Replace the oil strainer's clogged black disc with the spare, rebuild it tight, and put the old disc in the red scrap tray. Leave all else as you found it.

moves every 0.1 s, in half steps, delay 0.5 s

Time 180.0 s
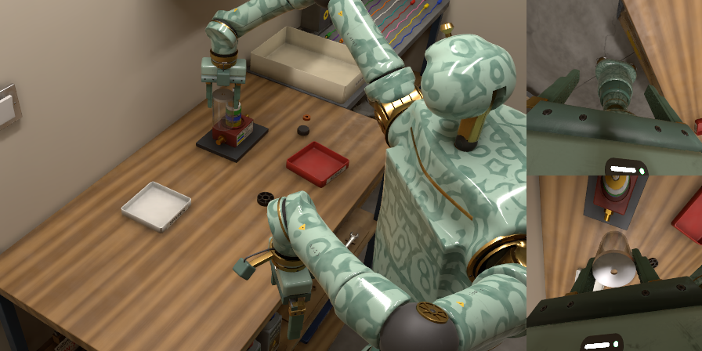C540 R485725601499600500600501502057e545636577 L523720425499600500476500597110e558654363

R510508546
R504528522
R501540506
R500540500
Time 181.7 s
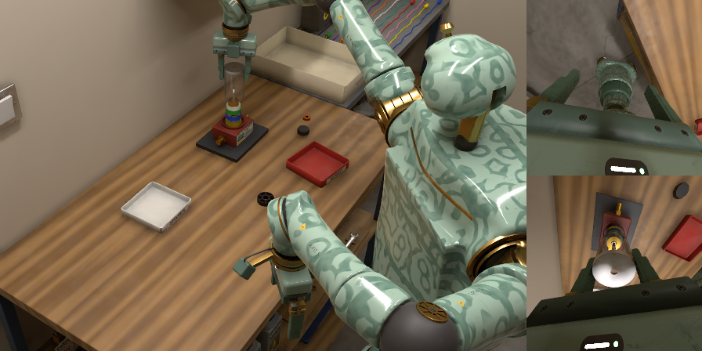C540 R490726622500600500600500494057e546645585 L523720425499600500476500597110e558654363

R502532501
R502534501
R502522501
hold
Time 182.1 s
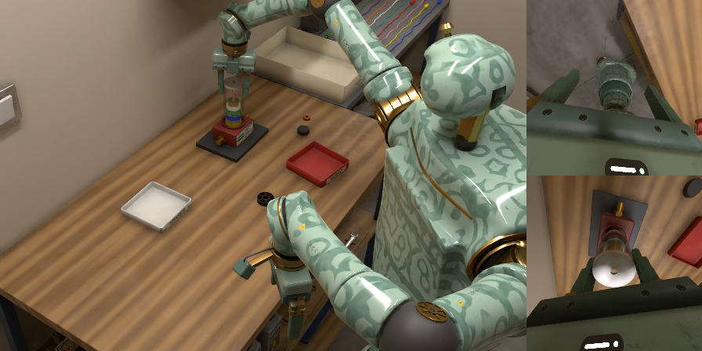C540 R490739621500600500600500494057e544652588 L522720425499600500476500597110e558654363

R501500498
hold
R500500500500500500514
hold
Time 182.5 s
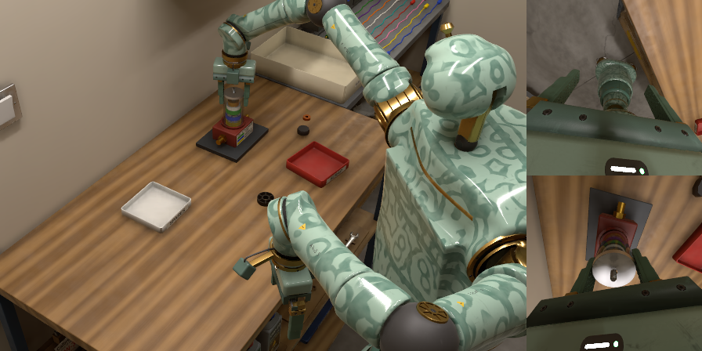C540 R490747622500600500600500494058e543655589 L522720425499600500476500597110e558654363

hold
hold
hold
hold
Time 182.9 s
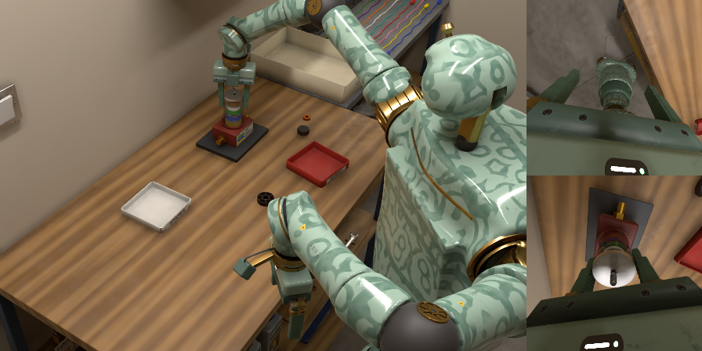C540 R490747621500600500600500494060e543655589 L523720425499600500476500597110e558654363

R500484500
R501468498
R501456498
R504450501
R516440508500496500500
R535436519500490500500
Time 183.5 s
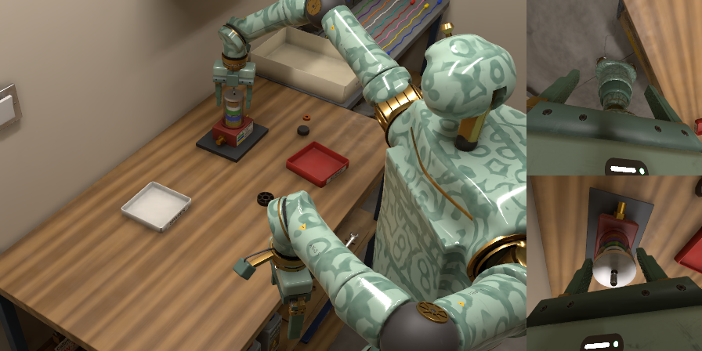C540 R490747622500600500600500494071e543655589 L523720425499600500476500597110e558654363

R560460533500488500500
R581492545500488500500
R588522548500488500500
R587538547501488498500
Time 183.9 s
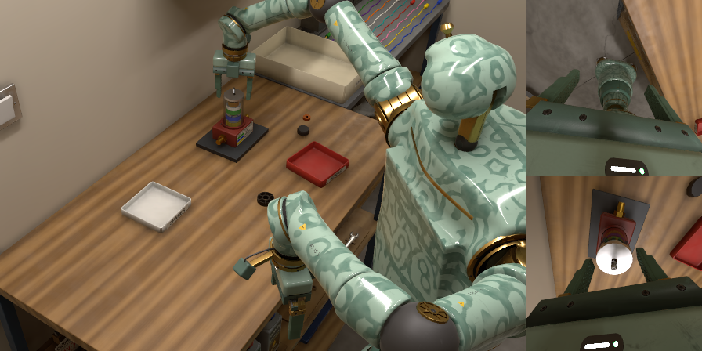C540 R490737622500600500600500495071e546648587 L523720425499600500476500597110e558654363

R581546545501490498500
R579550544500490500500
R577556543500488500500
R576562542501488498500
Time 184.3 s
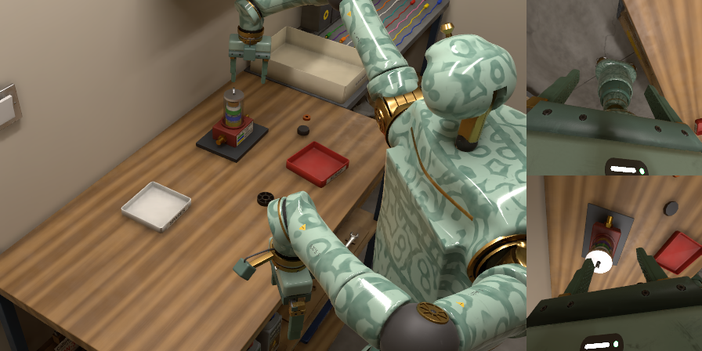C540 R504730630499600500600501503071e558644591 L523720424499600500476500597110e558654363

R571566541501488498500
R566568538501488498500
R563572535501488498500
R558576532500490500500
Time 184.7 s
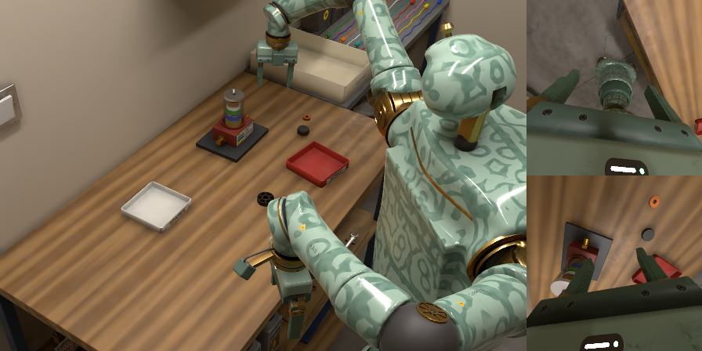C540 R525743641499600500599501513071e567649597 L523720425499600500476500597110e558654363

R542574524502490501500
R526564515503492499500
R513538506
hold
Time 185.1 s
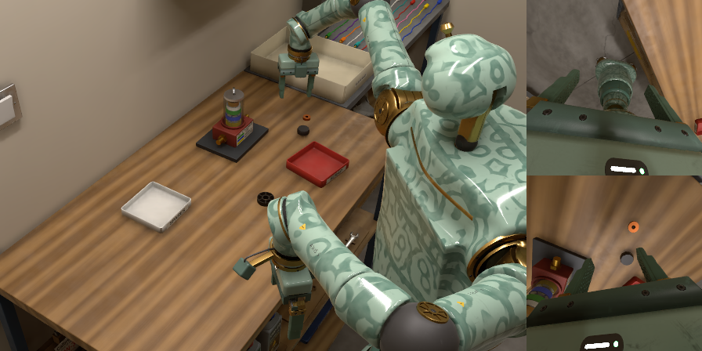C540 R538756648500600500598500521071e571659602 L523720425499600500476500597110e558654363

hold
hold
R499512502500498500467
R497524501
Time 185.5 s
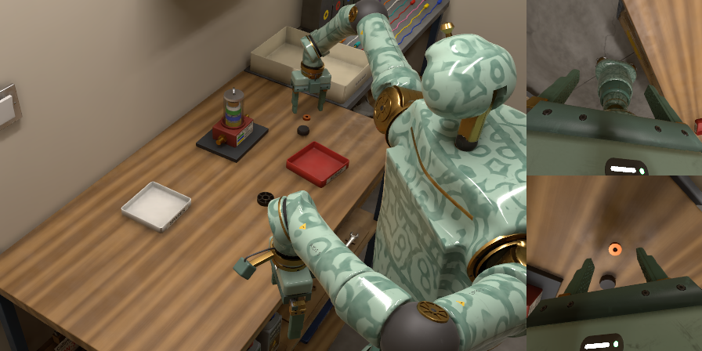C540 R546771653500600500596500527071e571669604 L523720425499600500476500597110e558654363

R498526499
R498520499
R498512499
hold
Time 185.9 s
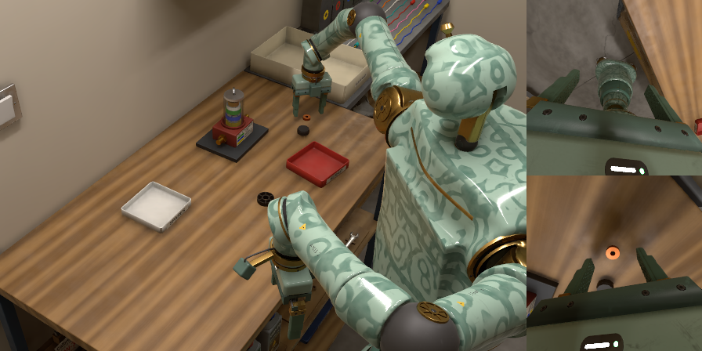C540 R546772653500600500596500528057e570670604 L523720424499600500476500597110e558654363

hold
hold
R500504500
hold
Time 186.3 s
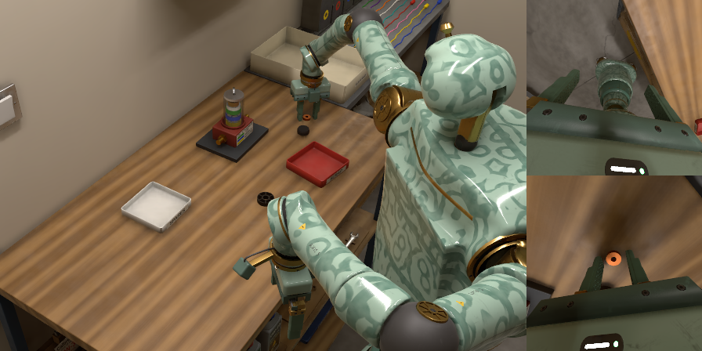C540 R546776653500600500596500528039e569674605 L523720424499600500476500597110e558654363

hold
R498502499499500502474
hold
R497504501
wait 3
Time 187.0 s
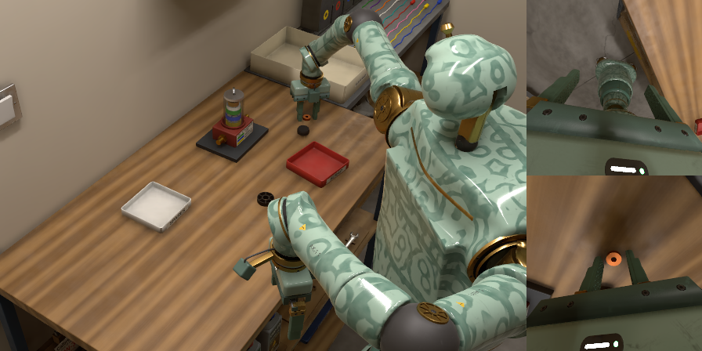C540 R546776653501600500596499528036e569674605 L523720424499600500476500597110e558654363

R498496499
R496484499499498502500
R484458492500486500500
R470438480500472500500
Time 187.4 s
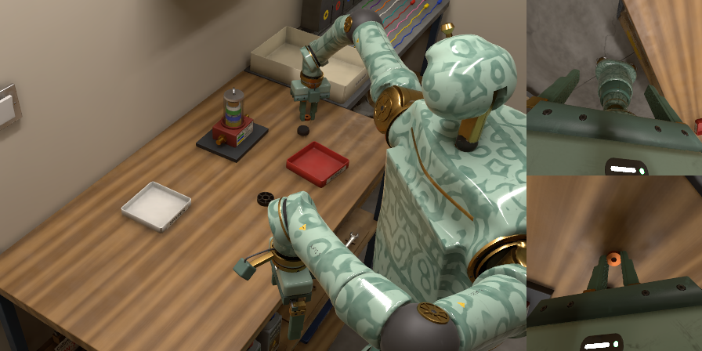C540 R546776653500600500596500528021e569674605 L523720424499600500476500597110e558654363

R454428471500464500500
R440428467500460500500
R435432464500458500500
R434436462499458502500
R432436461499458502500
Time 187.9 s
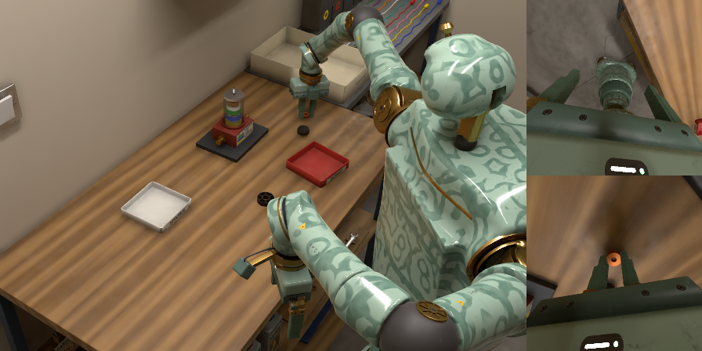C540 R543770652500600500594500535021e570667604 L523720425499600500476500597110e558654363

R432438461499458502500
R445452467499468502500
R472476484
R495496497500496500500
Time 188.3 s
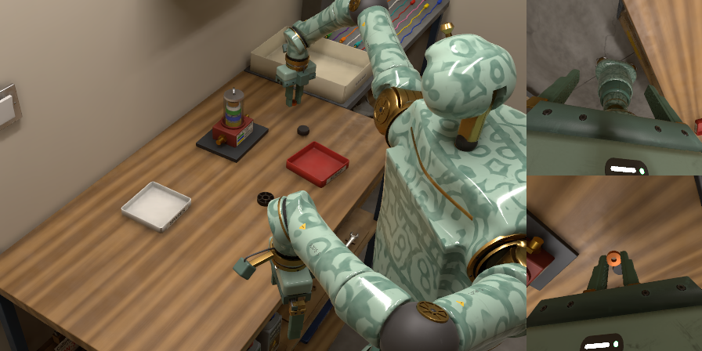C540 R530755644500600501578499562021e569657601 L523720425499600500476500597110e558654363

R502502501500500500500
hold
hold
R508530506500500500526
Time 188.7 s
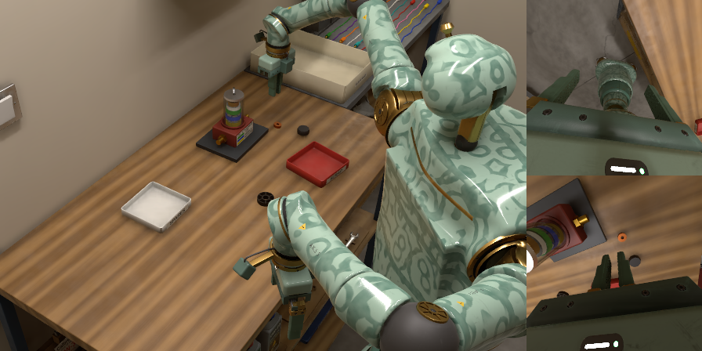C540 R517744637500600500559500581012e567653599 L522720424499600500476500597110e558654363

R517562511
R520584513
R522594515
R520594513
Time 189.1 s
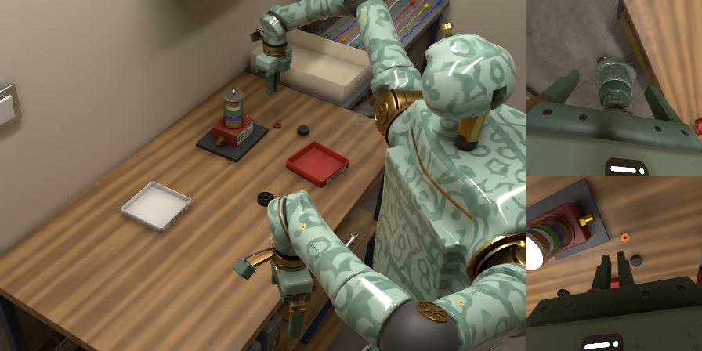C540 R517744637500600500559500581012e567654599 L523720425499600500476500597110e558654363

R517588511
R510564507
R504538501
R501516498
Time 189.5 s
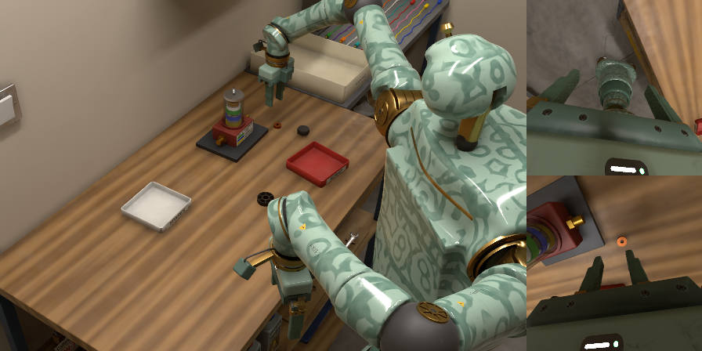C540 R521761640500600500559500581038e565664602 L523720425499600500476500597110e558654363

R500502500500500500500
R500498500
hold
R500498500500500500474
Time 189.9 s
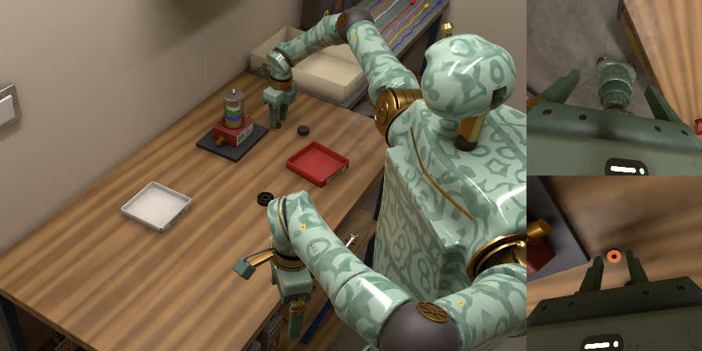C540 R523775642500600500559500581038e564675604 L523720425499600500476500597110e558654363

R500498500
hold
hold
hold
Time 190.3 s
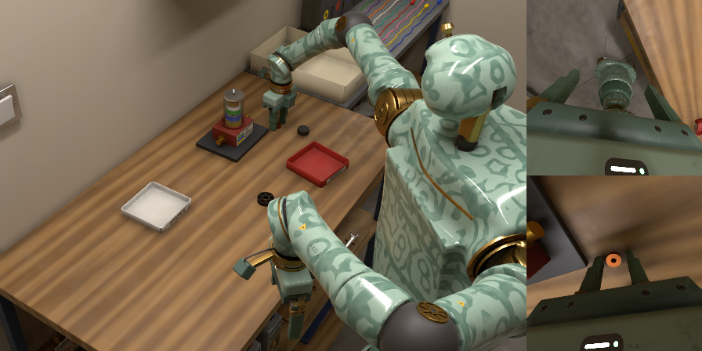C540 R523776642500600500559500581038e564675604 L523720425499600500476500597110e558654363

hold
R501492498
R501480498500498500500
R497454498500492500500
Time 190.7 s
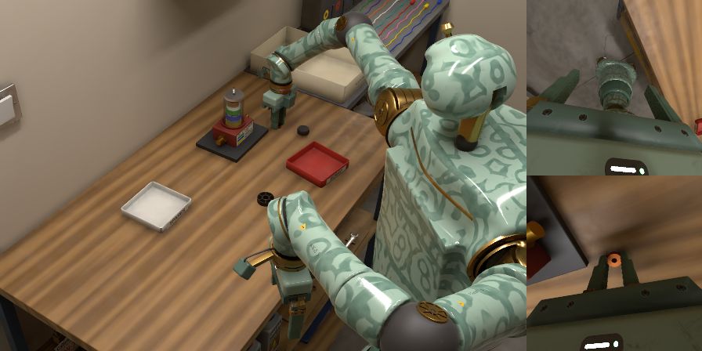C540 R523776642500600500559500581021e564675604 L523720425499600500476500597110e558654363

R492428494500486500500
R481414489500482500500
R472412484500478500500
R466416479500478500500
R459422475498480499500
R454426471498480499500
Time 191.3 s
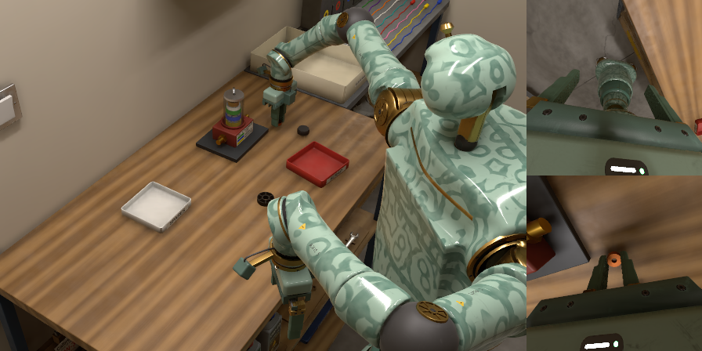C540 R522767641500600500554500584021e565668603 L523720425499600500476500597110e558654363

R448428470499478502500
R443432466499478502500
R441440465500480500500
R438448463500480500500
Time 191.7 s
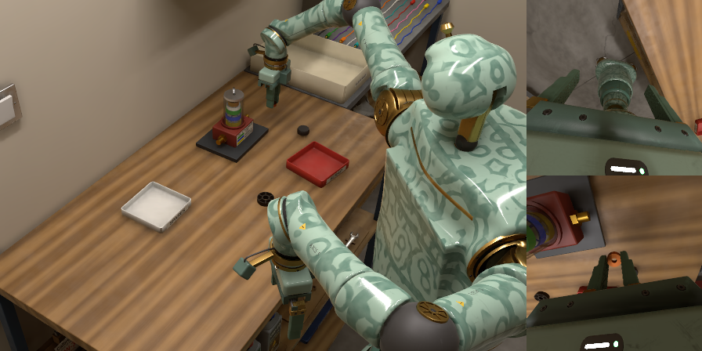C540 R515751637500600501542499591021e565658600 L523720425499600500476500597110e558654363

R438460463499482502500
R451484472499486502500
R467506480499490502500
R485510490499494502500
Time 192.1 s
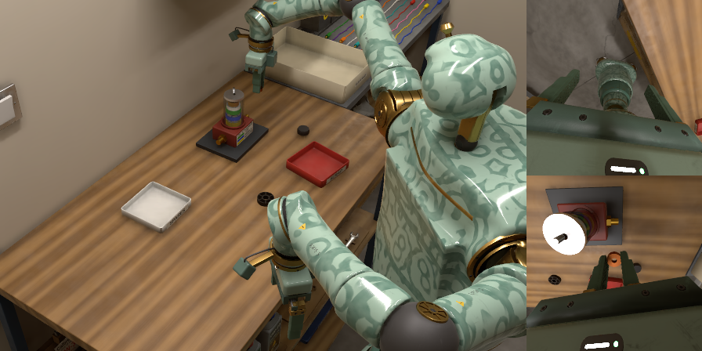C540 R503735630500600500526500597021e561653597 L523720425499600500476500597110e558654363

hold
R500498500
hold
hold
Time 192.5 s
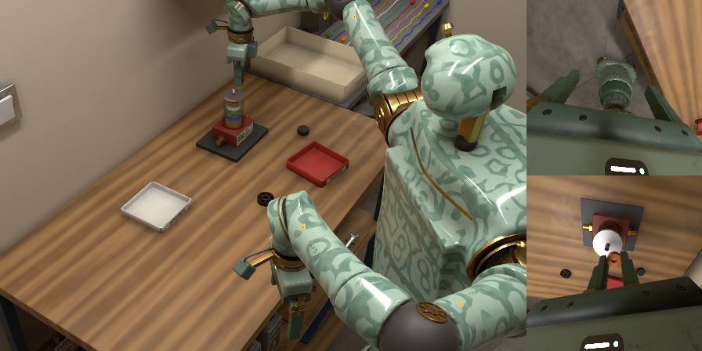C540 R491729623501600500514500599021e554654594 L523720424499600500476500597110e558654363

R500500500
R499502497
R499504497
R500506500
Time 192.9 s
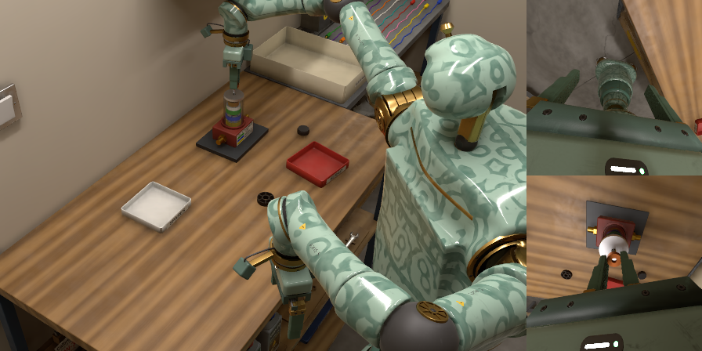C540 R490730622500600500512501599021e553654594 L523720425499600500476500597110e558654363

R500508500
R500510500
R503510499
R503510499
R500510500
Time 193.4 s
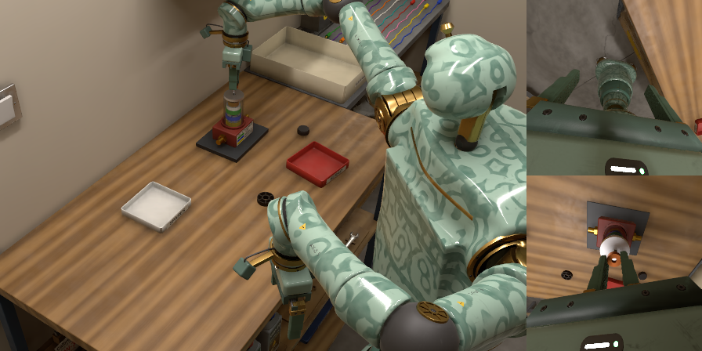C540 R490731622500600500512500599021e553655594 L523720425499600500476500597110e558654363

R500510500
R500508500
R501510498
R501510498
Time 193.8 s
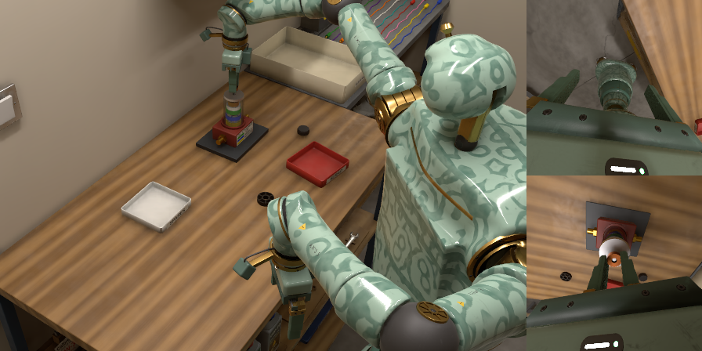C540 R490734622500600500512500599021e553656595 L523720425499600500476500597110e558654363

R502508501
R502504501
hold
hold
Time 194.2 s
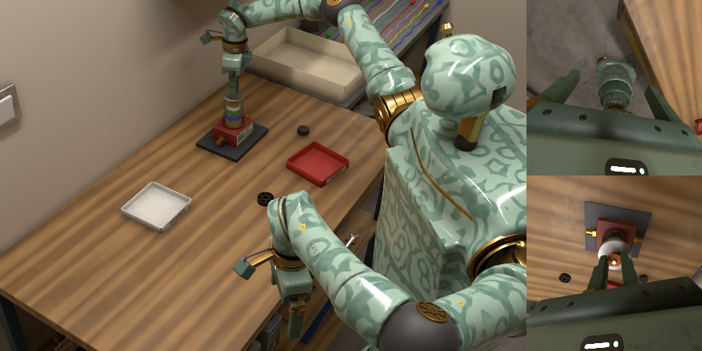C540 R489736622500600500512500599021e553657595 L523720425499600500476500597110e558654363

R500502500500500500517
hold
hold
hold
hold
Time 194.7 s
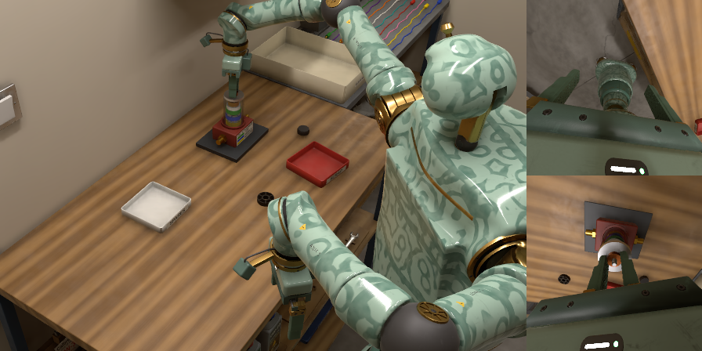C540 R490737622500600500512500599021e552658595 L523720424499600500476500597110e558654363

hold
R502490501500500500528
R504480501500498500500
R518480502500490500500
R536488507500480500500
R560510511500468500500
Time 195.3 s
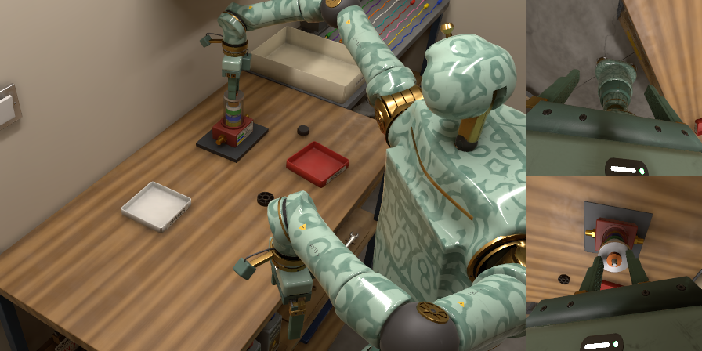C540 R489737622500600500512500599038e552658595 L523720425499600500476500597110e558654363

R576532515500460500500
R583544517500458500500
R583548517502456501500
R583550517500456500500
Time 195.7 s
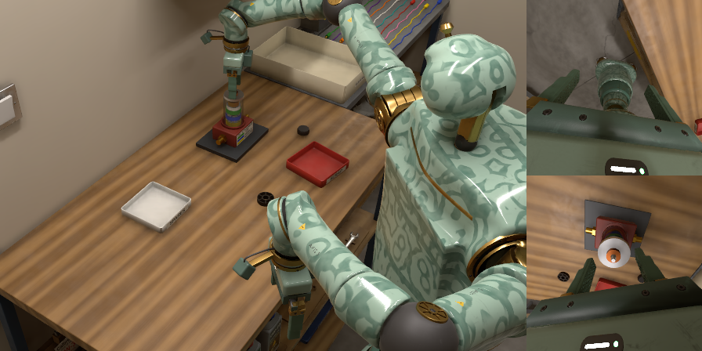C540 R493734623500600500504500600066e556655596 L522720424499600500476500597110e558654363

R581552519501456498500
R580554518501456498500
R580556518501456498500
R577558518500458500500
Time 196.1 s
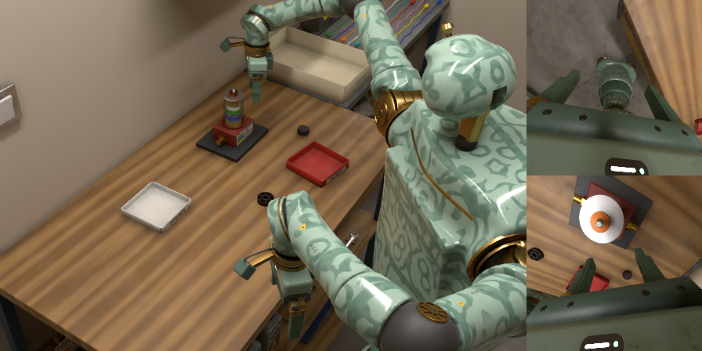C540 R511743626499600500473500596066e568653599 L523720425499600500476500597110e558654363

R573558518500458500500
R559552513500464500500
R542544509501472498500
R524524504501484498500
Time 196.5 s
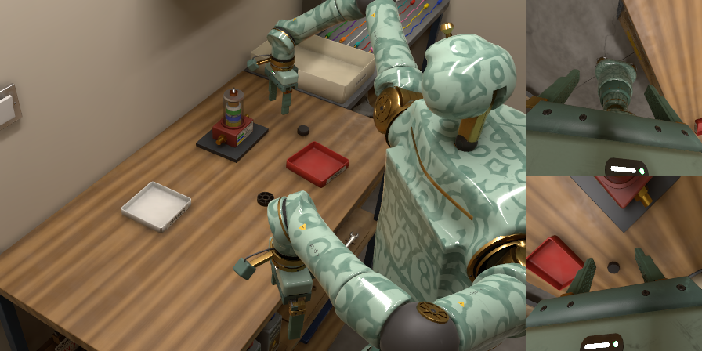C540 R529755630500600500442500582066e576654601 L523720425499600500476500597110e558654363

hold
R502498501
hold
R500502500500500500490
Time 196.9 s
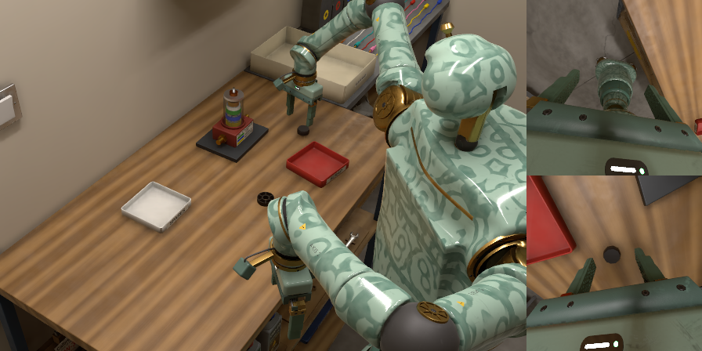C540 R542767633500600500422500563066e580659603 L523720425499600500476500597110e558654363

R500518500
R499534502
R497538501
R500532500
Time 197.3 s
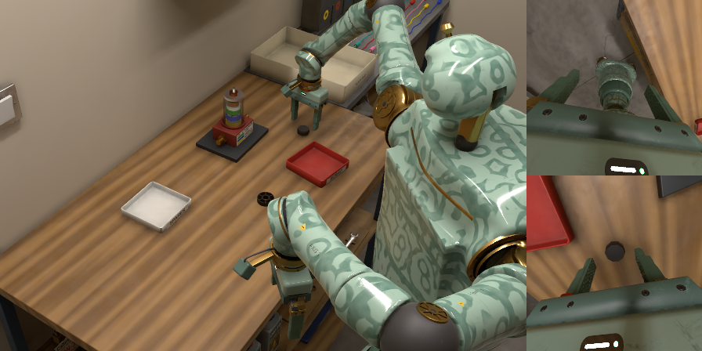C540 R543768634500600500421500561064e580659603 L523720425499600500476500597110e558654363

R500516500
hold
hold
R500500500500500500468
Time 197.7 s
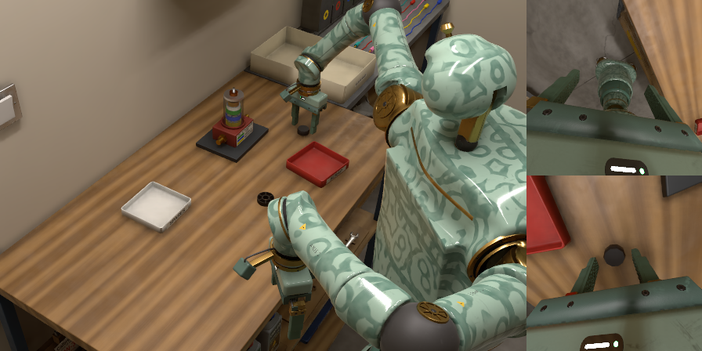C540 R543775634500600500421500561056e577664604 L523720425499600500476500597110e558654363

hold
hold
hold
hold
hold
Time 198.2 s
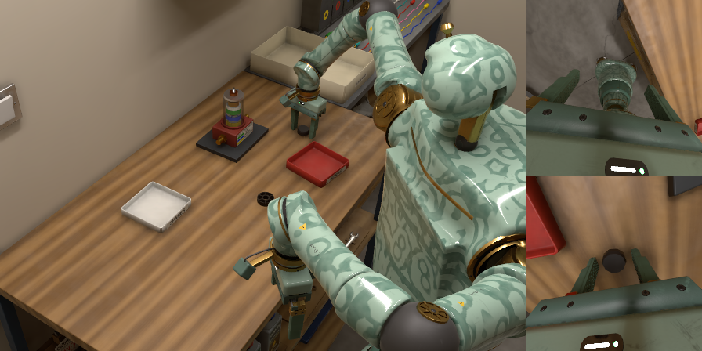C540 R542776634500600500421500561056e577665604 L523720425499600500476500597110e558654363

R502492501
R500478500500498500500
R492448497500482500500
R482418495500466500500
R465406491500458500500
R450408488499456502500
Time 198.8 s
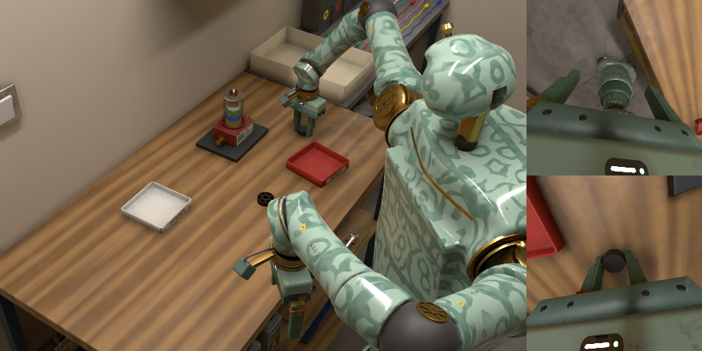C540 R542776634500600500421500561036e577665604 L523720425499600500476500597110e558654363

R438416485499454502500
R429422483500454500500
R423430482500456500500
R417434480500456500500
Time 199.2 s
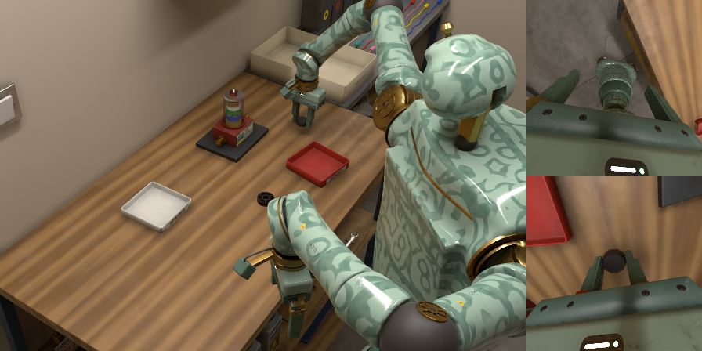C540 R539763633500600501411500546036e580656602 L523720425499600500476500597110e558654363

R414440478499454502500
R412446480499454502500
R408454479500456500500
R408464479502458501500
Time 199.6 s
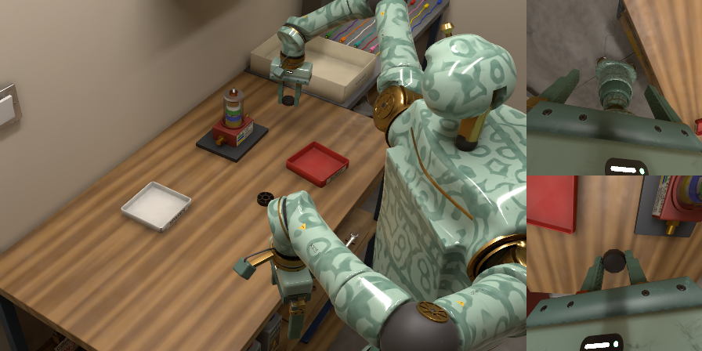C540 R523743629500600500400500509036e578652600 L523720425499600500476500597110e558654363

R423486482501464503500
R444506486499472502500
R470508494499484502500
hold
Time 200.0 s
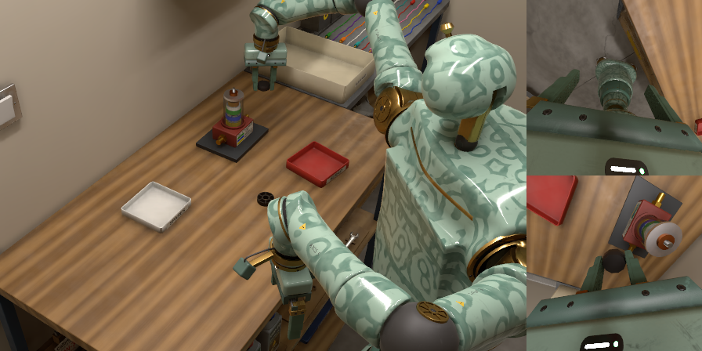C540 R505732625501600500402501478036e566655599 L523720425499600500476500597110e558654363

R500498500
hold
hold
R498504499
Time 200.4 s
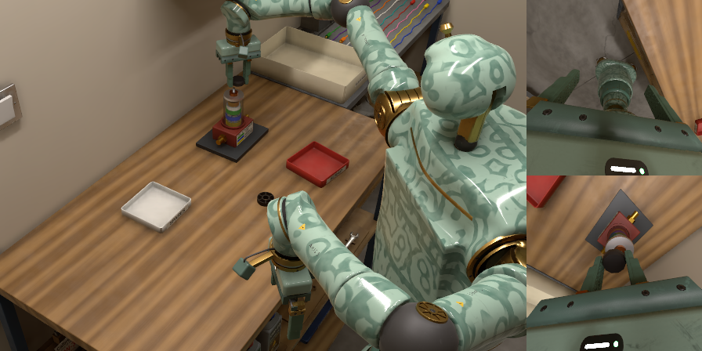C540 R490730622501600500411501454036e556660598 L522720425499600500476500597110e558654363

R498508499
R500510500
R501510498
R501510498
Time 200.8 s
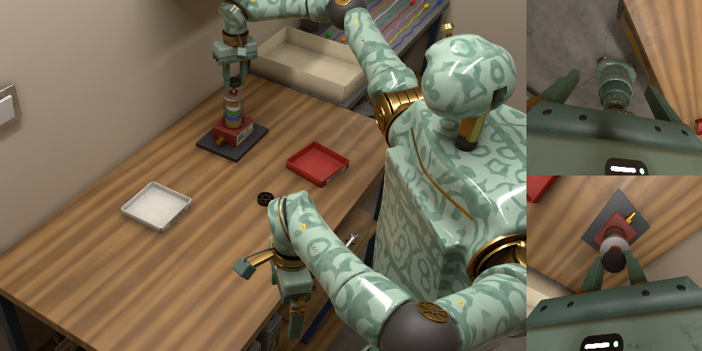C540 R490730622500600500411500454036e556660598 L523720425499600500476500597110e558654363

R503510499
R503510499
R501506498
hold
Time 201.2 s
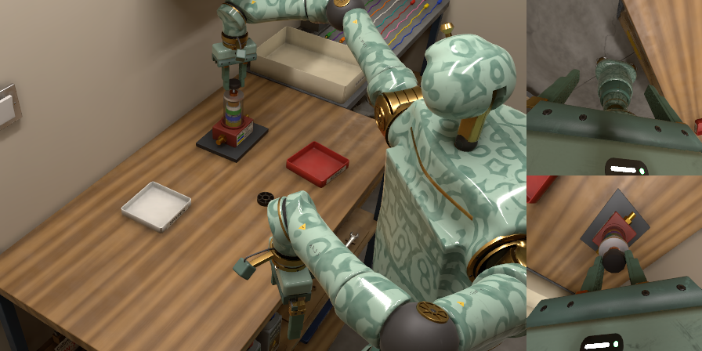C540 R490732622500600500411500454036e556661598 L523720425499600500476500597110e558654363

hold
R501506498499516502500e506510506
R500506500499538502500
R500506500500568500500
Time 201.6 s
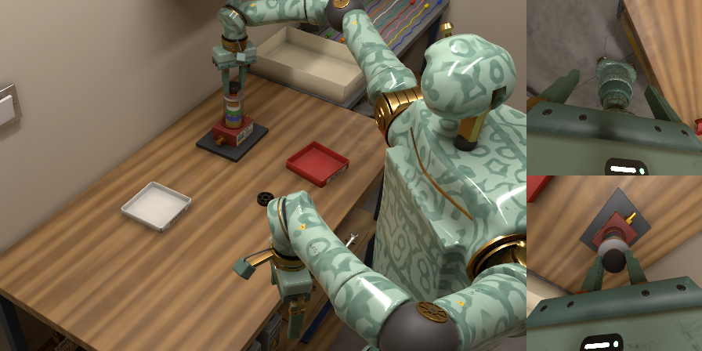C540 R490734622500600500411500454036e556662598 L523720424499600500476500597110e558654363

R500506500498596499500
R501506498497608501500
R501506498498610499500
R503506499498610499500
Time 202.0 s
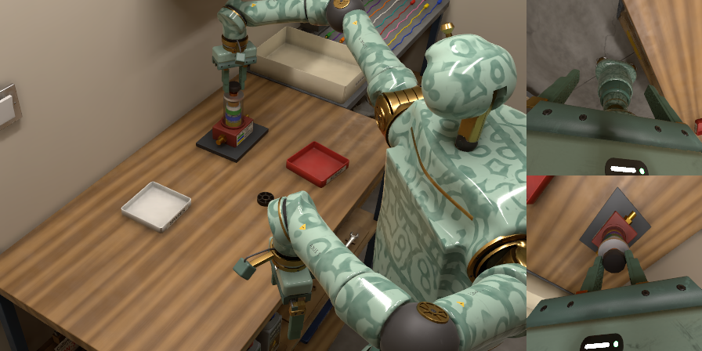C540 R490734622500600501408500462036e556663599 L523720424499600500476500597110e558654363

R503506499498610499500
R503506499498610499500e501506503
R501506498498610499500
R501506498498610499500
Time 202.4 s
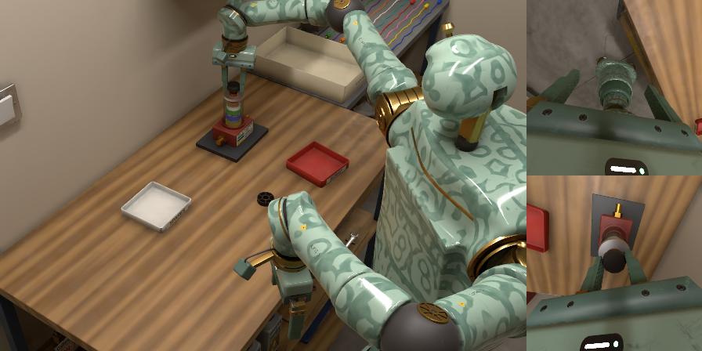C540 R490734622500600500409500541036e556662599 L523720425499600500476500597110e558654363

R501506498497610498500
R503506499497610498500
R503506499496610499500
R501506498496610499500
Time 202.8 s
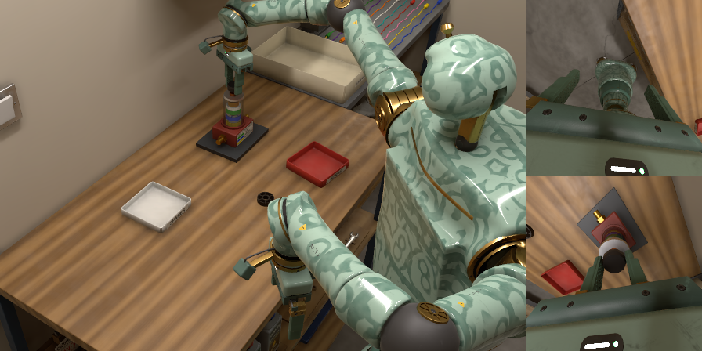C540 R490734622499600501469499595036e556662599 L523720424499600500476500597110e558654363

R501506498496610499500e501508503
R501506498497610501500
R501506498497610501500
R501506498497610501500
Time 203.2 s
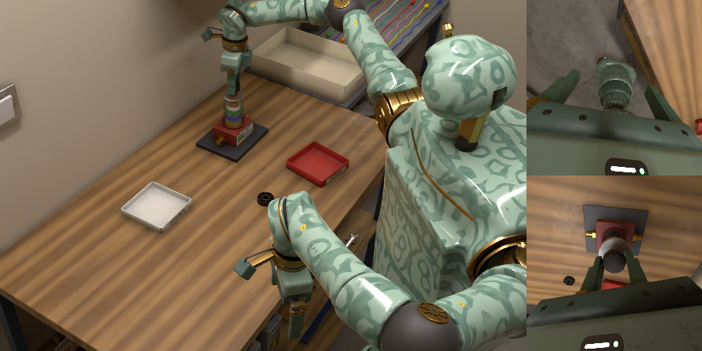C540 R490734622500600501549499587036e556661598 L523720424499600500476500597110e558654363

R501506498497610501500
R501506498497610501500
R501506498498610499500
R501506498498610499500e501506503
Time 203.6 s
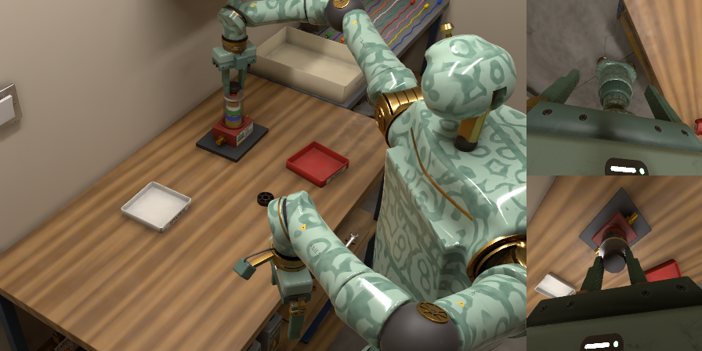C540 R490734622500600501597500523036e556661598 L523720424499600500476500597110e558654363

R501506498498610499500
R501506498498610499500
R501506498498610499500
R501506498496610499500
